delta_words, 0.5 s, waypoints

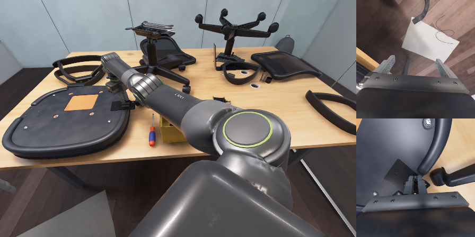R -288 496 611, -1 100 0, 56 0 83, 11. L -597 520 117, 0 100 0, -65 0 -76, 110. Camera 587, 0 73 69, 100 0 0

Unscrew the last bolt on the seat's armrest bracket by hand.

R down 1 ccw 12 tipright 1 close 10 L right 0
